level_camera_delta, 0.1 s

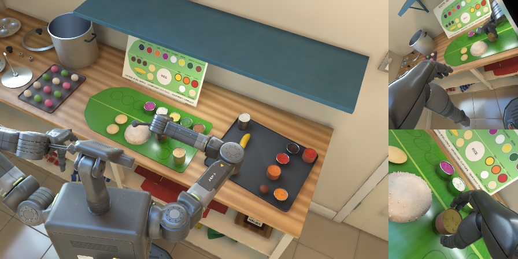R -116 1259 927, 0 100 1, 5 -1 100, 66, tips 15 6 125, 24 87 125, 7 87 125, -10 41 61, -22 40 56. L -394 983 630, 0 100 0, -11 0 -99, 96, tips 15 12 123, 21 -106 124, 4 -106 125, -13 -107 122, -28 -104 102. Base. Camera 1307, 2 80 60, 100 -3 0

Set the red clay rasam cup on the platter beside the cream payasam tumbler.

R501500500500500500501t500500500i500500500m500500500r500499504l501499502 L500500500
